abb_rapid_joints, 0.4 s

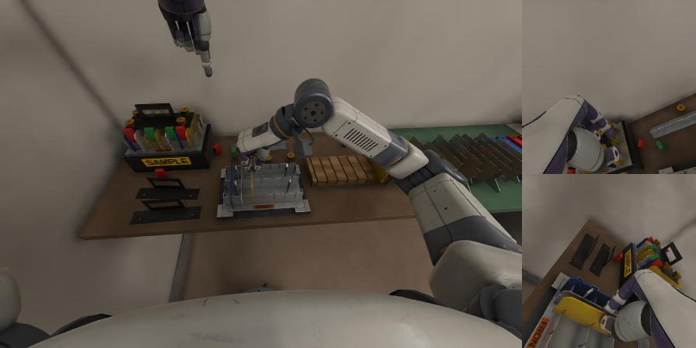R joints 66 33 -56 118 84 -74 -6, 433 3 118, 3 10 -99, 13 99 10, 0, tips 15 39 124, 17 51 126, 6 45 62, -10 42 56, -22 42 51. L joints 125 29 -90 97 86 -94 76, 544 82 329, 0 -1 -100, -99 -17 0, 4, tips 15 -33 125, 15 -61 125, 6 -44 74, -10 -40 66, -21 -39 60. Torso joints 622. Base. Head -4 52. Camera 126 -5 477, 62 -4 -78, -7 -100 0
T_ROB_R: MoveAbsJ [65.6,33.1,-55.9,118.0,83.9,-73.7,-6.2], vmax, fine, tool0;
T_ROB_R: g_MoveTo 0.0;
T_ROB_R: Set_thumb [14.9,39.5,124.2];
T_ROB_R: Set_index [16.6,51.2,125.6];
T_ROB_R: Set_middle [6.3,45.1,62.5];
T_ROB_R: Set_ring [-10.0,42.0,56.1];
T_ROB_R: Set_little [-21.9,41.6,50.7];
T_ROB_L: MoveAbsJ [124.5,28.6,-90.2,96.8,85.8,-94.1,76.2], vmax, fine, tool0;
T_ROB_L: g_MoveTo 4.3;
T_ROB_L: Set_thumb [15.1,-33.1,124.5];
T_ROB_L: Set_index [15.5,-61.1,125.3];
T_ROB_L: Set_middle [6.1,-43.6,74.1];
T_ROB_L: Set_ring [-9.7,-40.2,66.3];
T_ROB_L: Set_little [-21.0,-38.6,59.8];
Set_torso [621.9];
Set_base [0.0,0.0,0.0];
Set_head [-3.7,51.5];

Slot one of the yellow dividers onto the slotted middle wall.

T_ROB_R: MoveAbsJ [65.2,34.0,-57.4,118.2,83.3,-72.1,-6.7], vmax, fine, tool0;
T_ROB_R: Set_thumb [16.8,51.7,120.0];
T_ROB_R: Set_index [18.5,38.8,120.6];
T_ROB_R: Set_middle [6.3,44.3,63.0];
T_ROB_R: Set_ring [-10.5,41.5,56.8];
T_ROB_R: Set_little [-21.5,41.6,50.5];
T_ROB_L: g_MoveTo 4.2;
T_ROB_L: Set_thumb [15.1,-32.8,124.7];
T_ROB_L: Set_index [15.1,-61.2,125.5];
T_ROB_L: Set_middle [6.0,-43.5,73.8];
T_ROB_L: Set_ring [-9.8,-40.2,65.5];
T_ROB_L: Set_little [-20.7,-38.6,60.0];
